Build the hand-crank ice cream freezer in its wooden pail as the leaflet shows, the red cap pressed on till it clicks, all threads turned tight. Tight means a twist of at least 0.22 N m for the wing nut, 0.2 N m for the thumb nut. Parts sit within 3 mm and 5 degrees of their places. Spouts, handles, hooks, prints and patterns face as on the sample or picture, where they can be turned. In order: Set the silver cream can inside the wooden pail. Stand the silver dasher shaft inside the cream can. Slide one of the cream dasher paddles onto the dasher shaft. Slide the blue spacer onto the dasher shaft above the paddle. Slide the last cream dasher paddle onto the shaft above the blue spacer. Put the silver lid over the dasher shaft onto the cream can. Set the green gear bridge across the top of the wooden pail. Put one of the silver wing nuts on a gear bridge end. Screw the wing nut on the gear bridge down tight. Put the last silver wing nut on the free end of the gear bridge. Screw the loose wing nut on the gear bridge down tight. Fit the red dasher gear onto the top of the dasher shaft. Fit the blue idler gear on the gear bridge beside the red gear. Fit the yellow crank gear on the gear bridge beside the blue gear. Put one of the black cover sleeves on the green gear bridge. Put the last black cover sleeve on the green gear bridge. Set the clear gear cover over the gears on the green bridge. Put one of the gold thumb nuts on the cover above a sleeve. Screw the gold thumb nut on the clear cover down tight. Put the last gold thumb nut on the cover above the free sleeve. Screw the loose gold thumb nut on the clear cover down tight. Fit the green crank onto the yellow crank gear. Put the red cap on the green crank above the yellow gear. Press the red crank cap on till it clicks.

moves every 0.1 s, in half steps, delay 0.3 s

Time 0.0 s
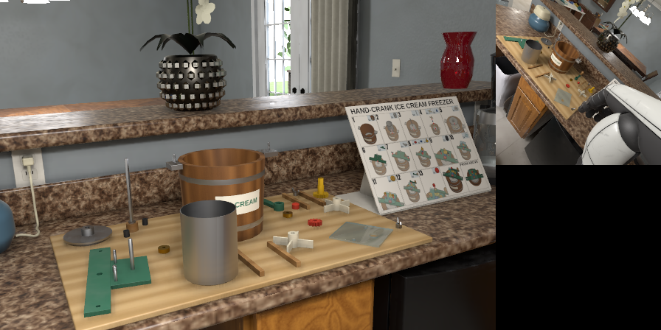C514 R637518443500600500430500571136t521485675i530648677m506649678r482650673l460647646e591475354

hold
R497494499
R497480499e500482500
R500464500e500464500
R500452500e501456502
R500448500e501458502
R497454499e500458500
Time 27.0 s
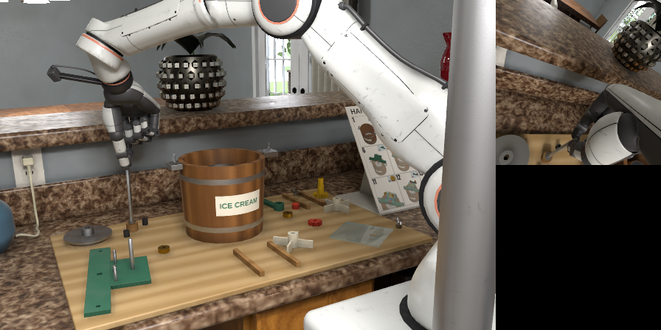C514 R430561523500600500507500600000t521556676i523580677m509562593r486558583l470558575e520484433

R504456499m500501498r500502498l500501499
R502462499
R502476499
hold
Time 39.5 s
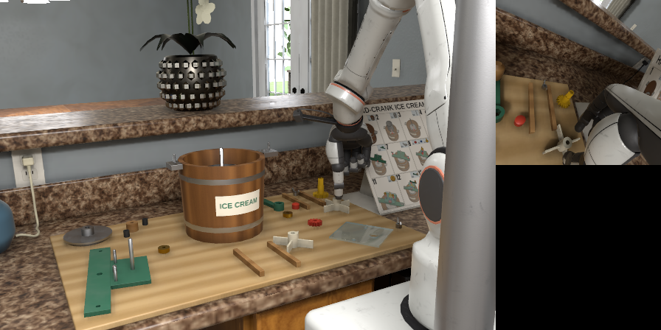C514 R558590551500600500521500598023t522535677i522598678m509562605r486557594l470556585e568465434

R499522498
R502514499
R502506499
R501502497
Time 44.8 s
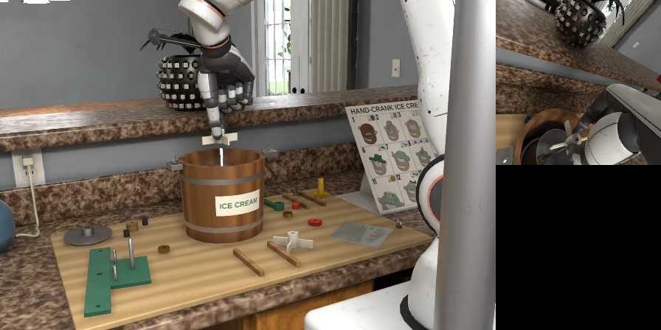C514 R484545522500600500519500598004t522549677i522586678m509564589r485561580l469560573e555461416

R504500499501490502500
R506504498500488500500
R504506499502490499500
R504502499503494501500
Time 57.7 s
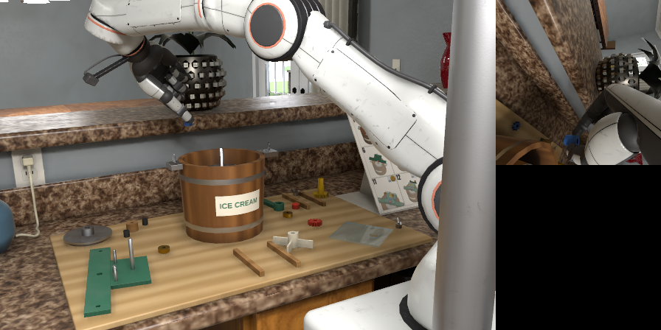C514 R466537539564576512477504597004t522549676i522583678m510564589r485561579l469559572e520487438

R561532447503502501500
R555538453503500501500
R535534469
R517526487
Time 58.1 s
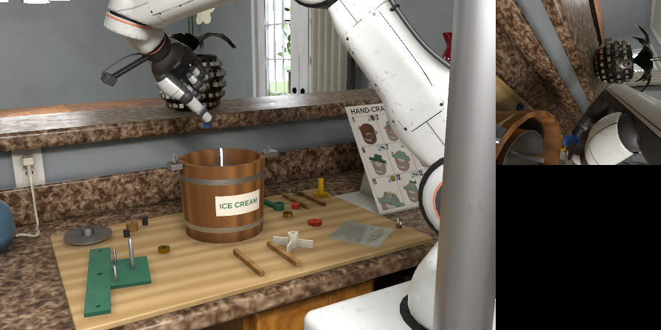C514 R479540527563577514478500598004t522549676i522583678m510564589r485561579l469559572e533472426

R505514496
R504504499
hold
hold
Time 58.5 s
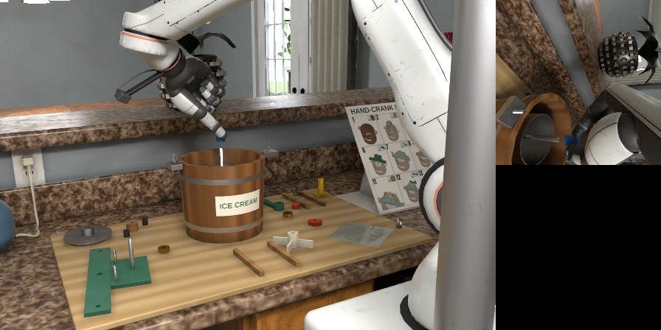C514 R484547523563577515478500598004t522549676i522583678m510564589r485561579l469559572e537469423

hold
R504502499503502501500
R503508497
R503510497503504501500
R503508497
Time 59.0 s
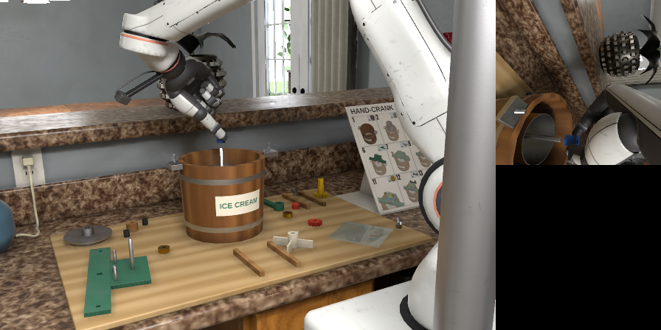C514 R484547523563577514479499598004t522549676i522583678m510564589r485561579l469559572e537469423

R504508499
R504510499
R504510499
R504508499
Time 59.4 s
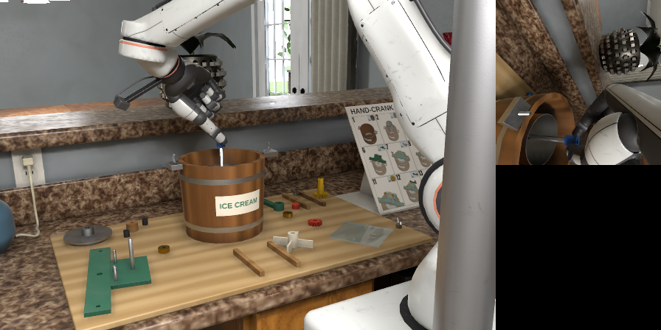C514 R483550522563577514480498598004t522549676i522583678m510564589r485561579l469559572e536470424

hold
hold
hold
R504506499
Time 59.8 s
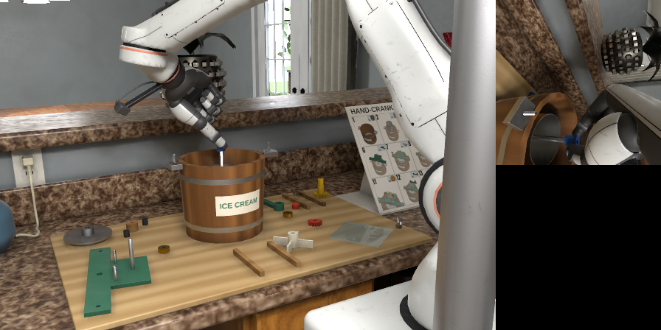C514 R484551522563577514480498598004t522549676i522583678m510564589r485561579l469559572e536470424

R504516499
R504524499
R502528499
R502532499
R504538499
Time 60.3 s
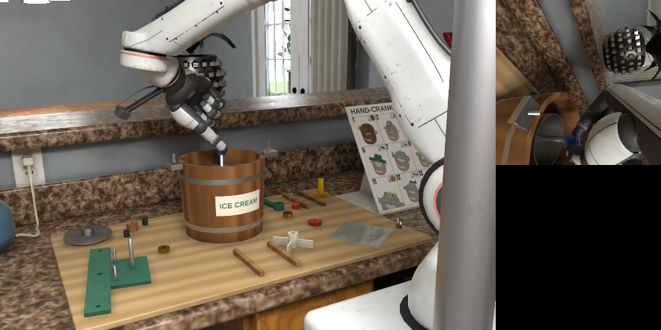C514 R484555522563577514480498598004t522549676i522583678m510564589r485561579l469559572e535471425

R504540499
R504538500
R502530499
R504522499
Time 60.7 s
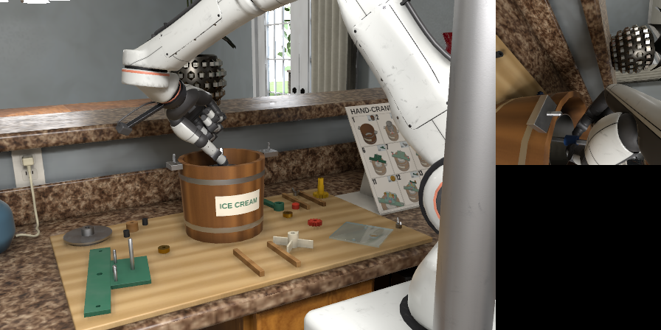C514 R484564522563577514481498598004t522549676i522583678m510564589r485561579l469559572e533472426

R504508499
hold
hold
R502498499
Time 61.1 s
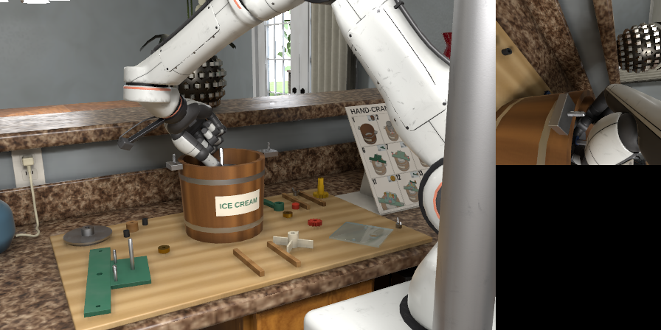C514 R484569522563577514480498598004t522549676i522583678m510564589r485561579l469559572e531473427

Rt500509498i501492498
Rt500503499i500497499
Rt500499500i500501500
Rt500498500
Rt500498500i500502500
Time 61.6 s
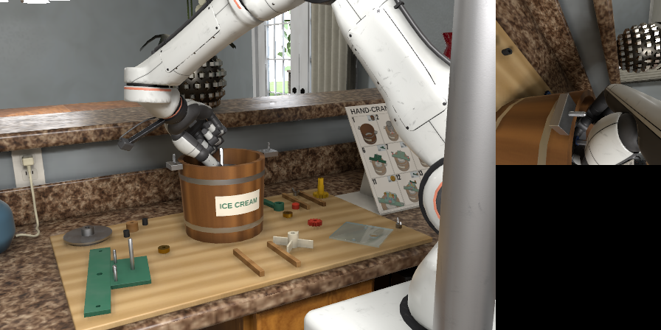C514 R484569522563577514480498598004t521549676i522584678m510564589r485561579l469559572e531473427

Rt500498500
Rt500495500i499506500m500499502r500499502l500499502
Rt500492500i499509500m500500503
Ri499508500m499498510r500497508l501497507
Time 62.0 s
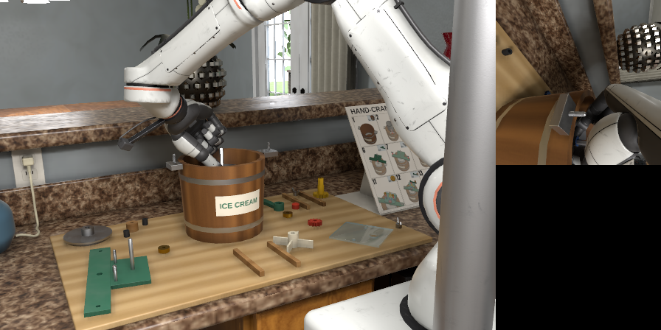C514 R484569522563577514480498598007t521546677i522585678m510564589r485561579l469559572e531473427

Rm499499506r500498506l501499504
Ri500502500m499499510l501498507
Rt500499500m500500507r500500503l501499506
Rm500500507r500500503
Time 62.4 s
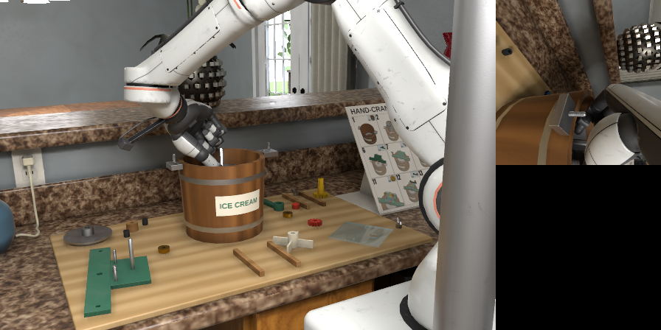C514 R484569522562577514480498598018t521538677i521594678m509562596r486558585l469557577e531473427

R504494499r500500503
R504490499r500500503l501500501
R502488499m500501501r500500503
R502490499
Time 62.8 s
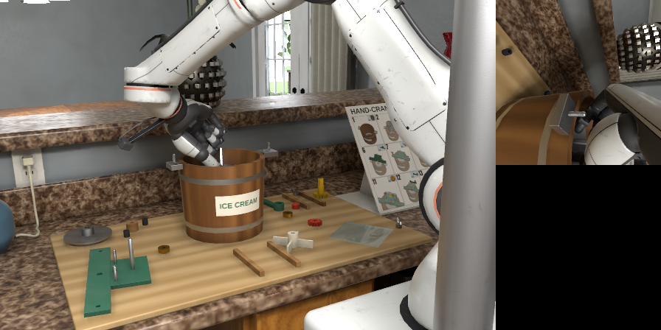C514 R484568522562577514480498598019t521538676i522595678m509561604r486558590l470556584e531473427

R504494499r500499502
hold
hold
hold
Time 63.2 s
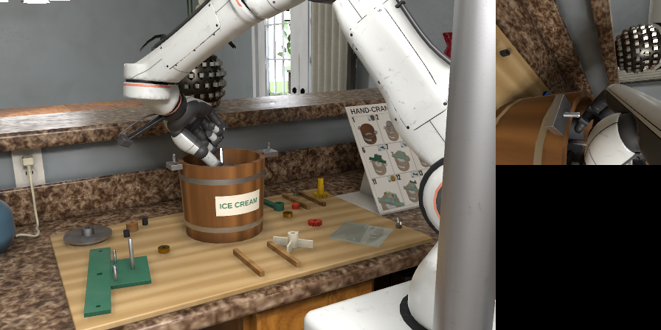C514 R483567522562577514480498598020t521537676i522596678m509562605r486558593l470556584e532473427

R504484499t500498500i499501500
R504468499
R504446499i500501500
R504430499
R506428500498504501500
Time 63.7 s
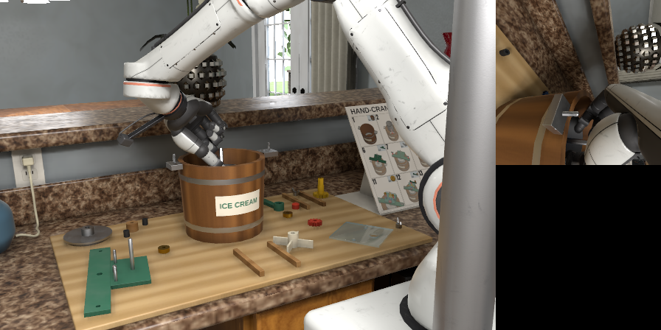C514 R484565522563577514480498598021t521536676i521596678m509562605r486557594l470556584e533472426

R513444499498512501500
R523476504497522503500
R530508506497530503500
R533522507497536503500
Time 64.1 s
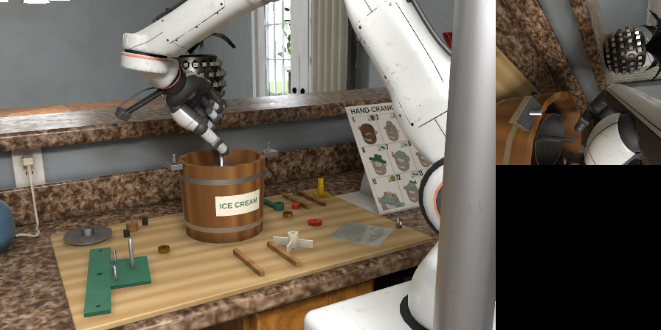C514 R485550522562577511484498599023t521536676i522597678m509562605r486557594l470556584e536470425

R532518505495536504500
R530508501496534506500
R531500497499534509500
R533494485502534510500
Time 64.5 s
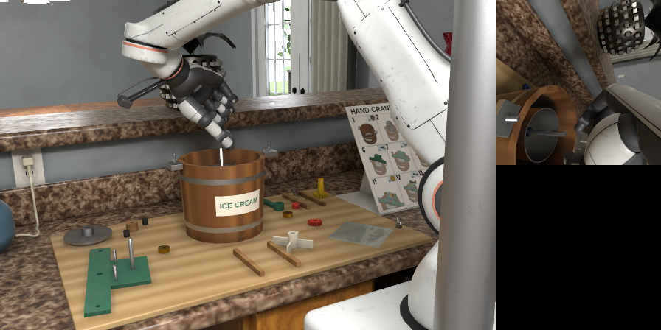C514 R490552523561579496506500600023t521535676i522597678m509562605r486557594l470556584e532474430

R537488473504532511500
R542488460505532513500
R549492453508532514500
R552500452508530514500
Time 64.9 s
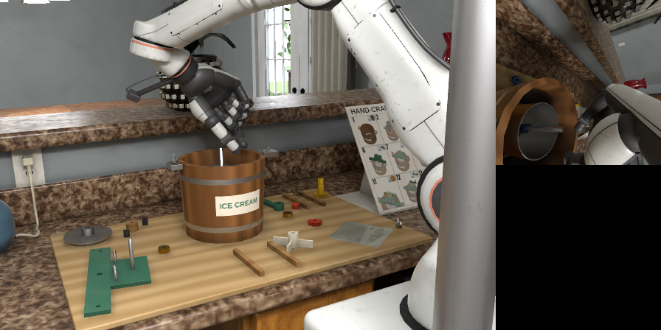C514 R497552519550585480534502594023t521535676i522597678m509562605r486557594l470556584e534474432

R553508449510530515500
R549520453510530515500
R547532454512530515500
R542542460512528515500
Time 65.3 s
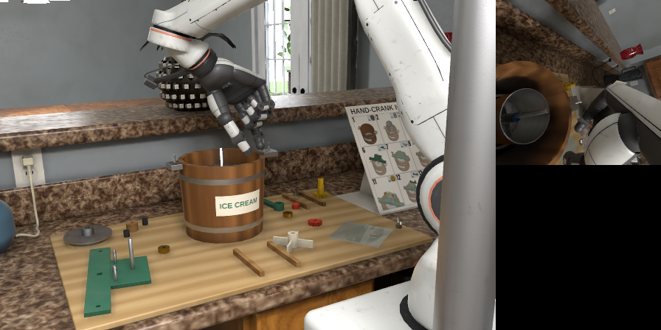C514 R505553510536590476553501585023t521535676i522597678m509562605r486557594l470556584e544466424

R539550463514528514500
R535558469516528513500
R533564470516528513500
R532566471518528512500
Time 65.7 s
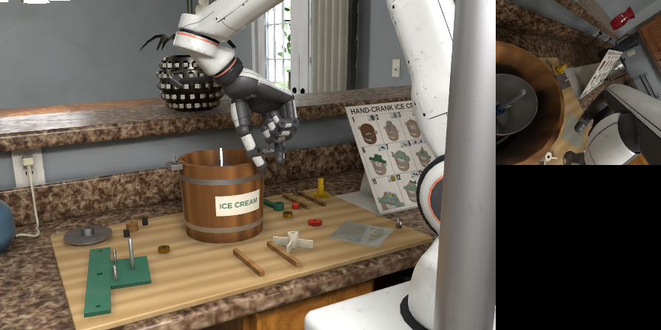C514 R514561500519596480570501571023t521535676i522597678m509562605r486557594l470556584e553462418

R529566474520528512500
R525566475517524511500
R522564479516520507500
R513548489510514505500
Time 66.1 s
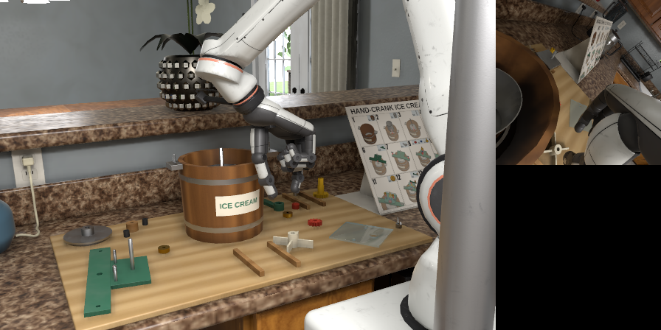C514 R520578494504600492585500552023t521535676i522597678m509562605r486557594l470556584e556461415

R507532495
R504514499
hold
R502498499
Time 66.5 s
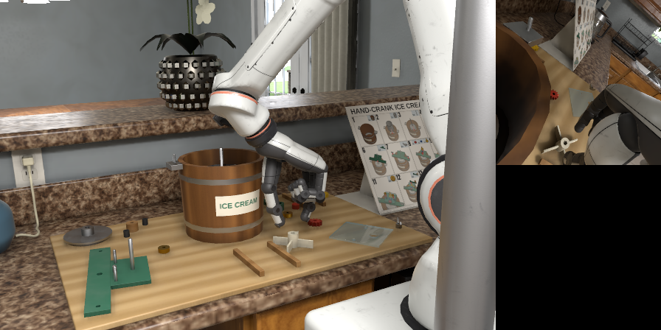C514 R523589492500600500590500543023t521535676i522597678m509562605r486557594l470556584e554461416

hold
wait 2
R501506502
R502514506
R503522507
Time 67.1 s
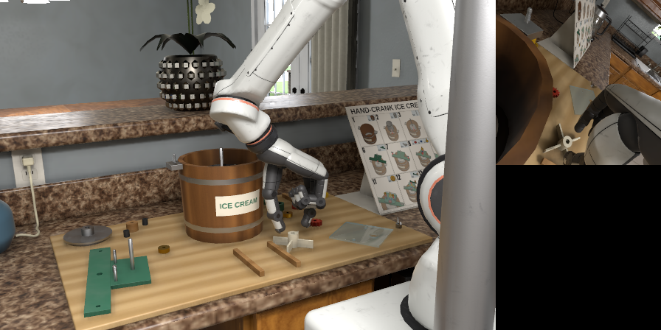C514 R523590492500600500590500543023t521535676i522597678m509562605r486557594l470556584e554461416

R502524506
R501522502
R502518499502500499500
hold
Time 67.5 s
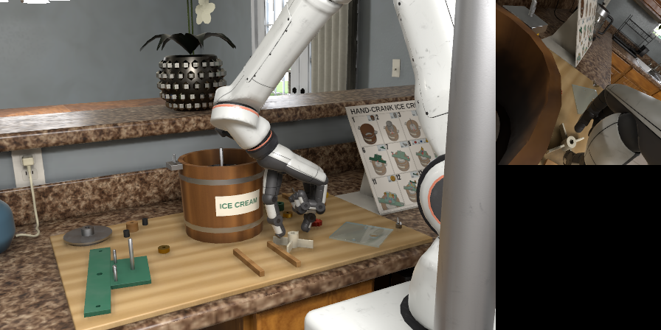C514 R523594493500600500590500543023t521535676i522597678m509562605r486557594l470556584e552463419

hold
R502498499
hold
hold
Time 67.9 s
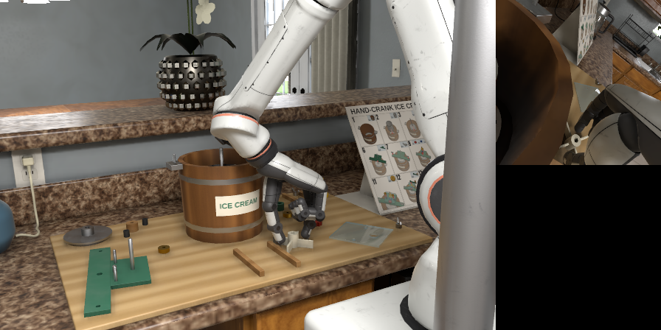C514 R523597493500600500590500543023t521535676i522597678m509562605r486557594l470556584e550463420

hold
Rt500505500i499495500
hold
Ri500495500
Rt500504500i500494500
Rt500504500
Rt500504500i500494500
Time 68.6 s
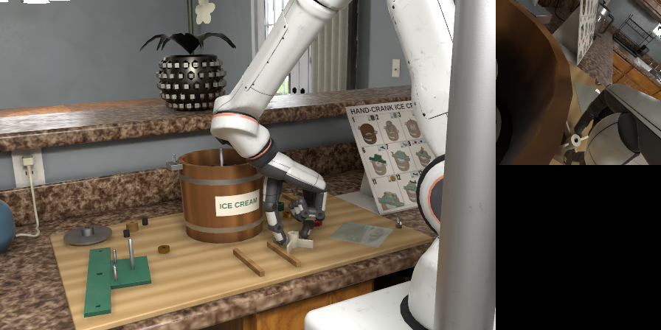C514 R523597493500600500590500543016t521540676i521593678m509562605r486557594l470556584e550463420

Rt500504500i501494500
Rt500504500i501494500
Rt500504500i500497500
Rt500503499i500495498m500500499r500500499
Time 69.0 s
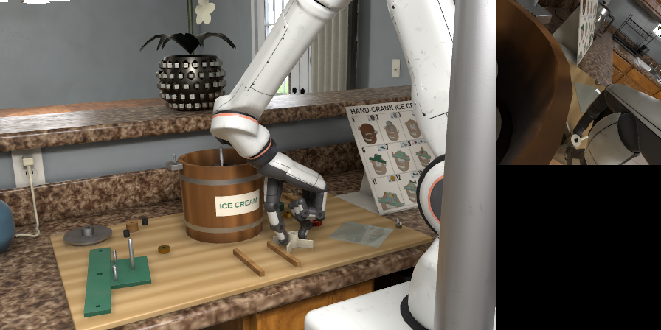C514 R523597493500600500590500543009t521544676i522587678m509562605r486557594l470556584e550463420

Rt501508498i502491497m500500496r500501496l500501497
Rt501512496i502487495m500499495r500500496l501500496
Ri502489496m500500495r500500496l501501496
Rt501513496i502488496m500500495r500500496l501501496
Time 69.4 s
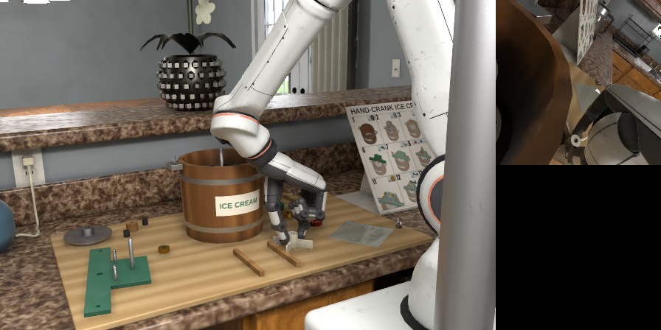C514 R523597493500600500590500543007t521545677i522584678m509562605r486557593l470556584e550463420

Rm500500496r500500496
Rm500500496r500501496l500501497
Rt500512497m500500496r500501496l500501497
R502492499
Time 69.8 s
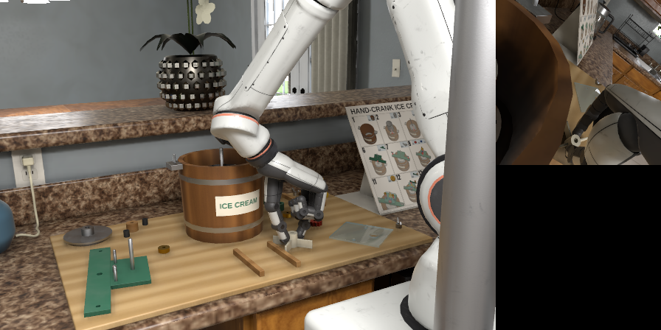C514 R523597493500600500590500543005t522547676i523583678m509562598r486557588l470557579e550463420

R502482499m500500496r500501496l500501497
R500462500500498500500
R498440501500494500500m500501496r499501497l500501497
R493420503500490500500
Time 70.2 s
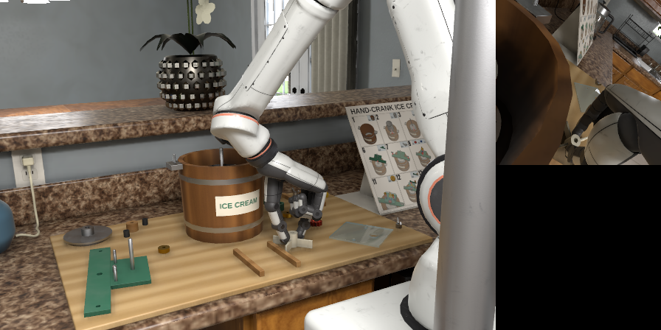C514 R523596493500600500591500543005t522546676i523583678m509562594r486558583l470558575e551463419

R488408507499484503500t501512497m500501498r499502499
R483402511499478503500
R483402513500476500500
R478404515500476500500
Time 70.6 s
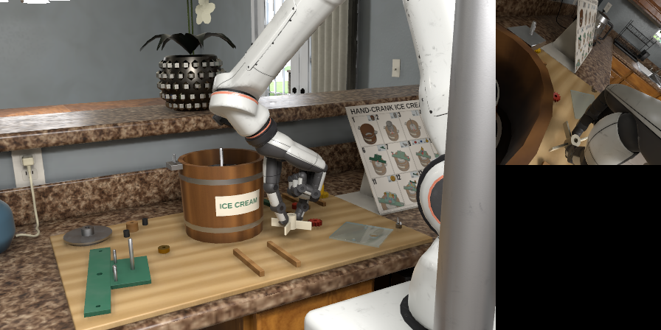C514 R522581494500600501588500548006t522546676i523583678m509563590r486559580l469559572e559460412

R473406519500474500500
R465410526500472500500
R459418533500470500500
R453428540500468500500
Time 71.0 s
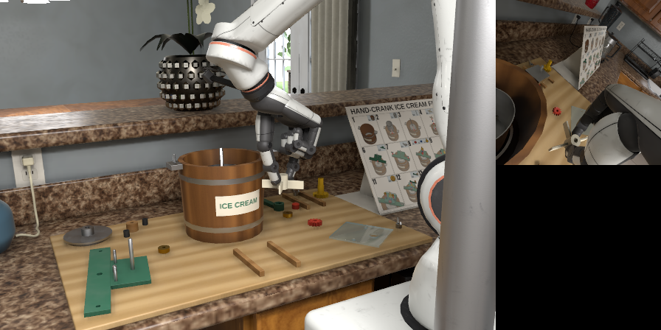C514 R517560497499600500577501563006t522547676i523583678m509564589r485560580l469559572e566458405

R450444543501468502500
R447460546503466501500
R445476547503466501500
R445490547503466501500
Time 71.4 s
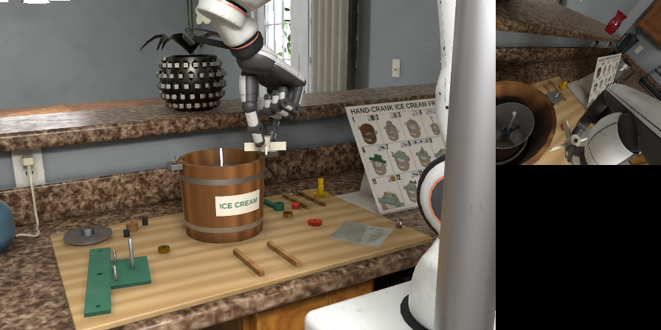C514 R505541506500600499558501581006t522547676i523583678m509564589r485560580l469559572e565458406

R447502546501466502500
R449512541501468502500
R452520538503470503500
R466524528503478503500
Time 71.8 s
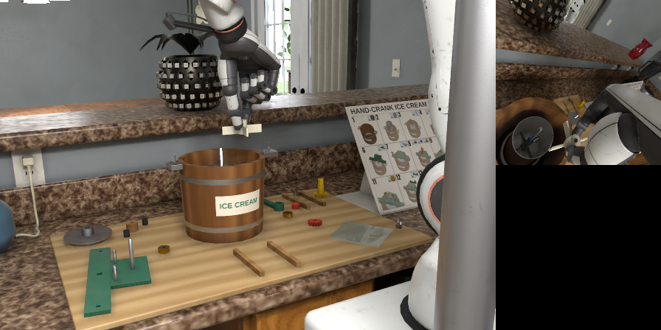C514 R495538515501600499538500593006t522547676i523583678m509564589r485560580l469559572e559460412

R482526515503488503500
R497520503
R504510499501500504500
R504500499
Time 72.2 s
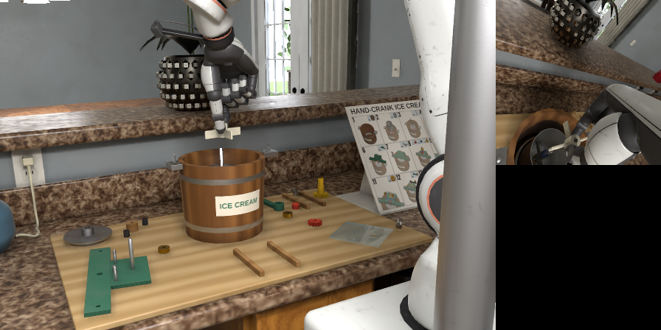C514 R485543523501600499519500598006t522547676i523583678m509564589r485560580l469559572e555461416

hold
hold
hold
hold
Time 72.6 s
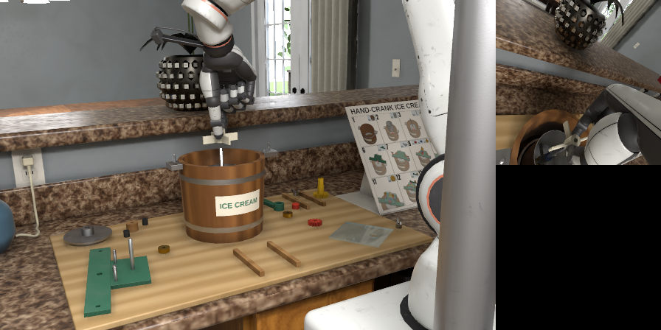C514 R485545523500600500518500598006t522547676i523583678m509564589r485560580l469559572e555461416

R502504499500496500500
R502508499500492500500
R504510499500492500500
R504508499500494500500
R501508497
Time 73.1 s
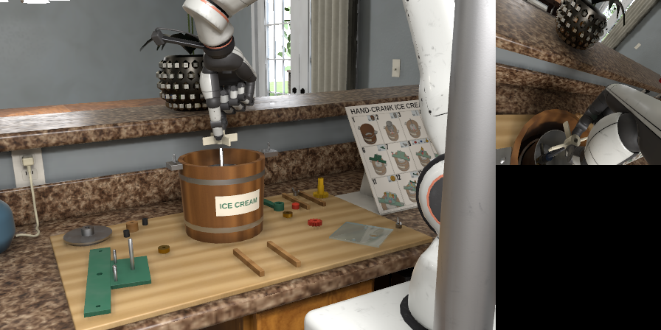C514 R485546523500600500515500599006t522547676i523583678m509564589r485560580l469559572e556461416

R501510497
R502510499
R504508499
hold
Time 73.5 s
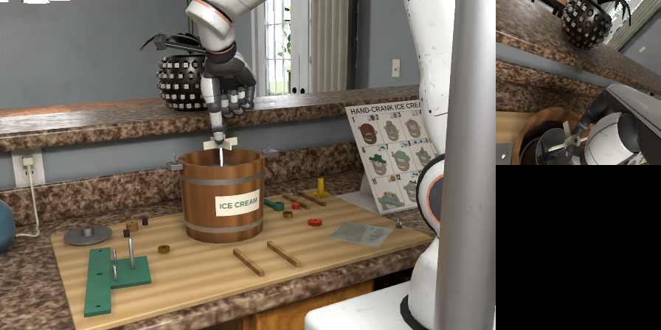C514 R485549523500600500513500599006t522547676i523583678m509564589r485560580l469559572e556461416

hold
R502508499
R502522499
R502532499
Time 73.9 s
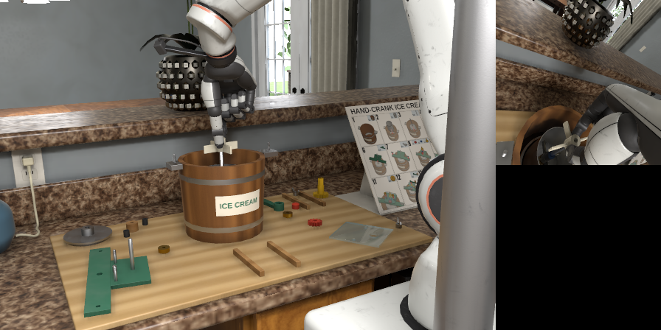C514 R485550523500600500513500599006t522547676i523583678m509564589r485560580l469559572e556461416

R502536499500498500500
R504542499
R504548499500500500500
R502548499
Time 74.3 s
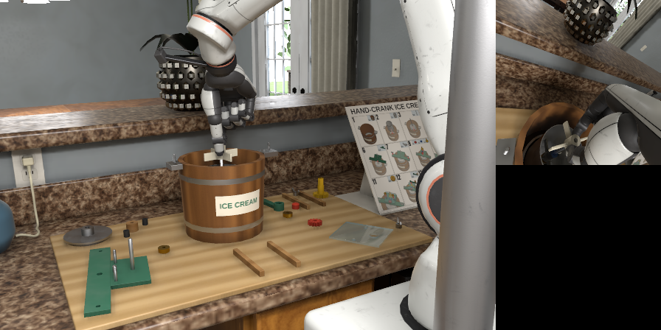C514 R485556523500600500512500599006t522547676i523583678m509564589r485560580l469559572e554462417

R502548499
R504540499
R502528499
R502514499
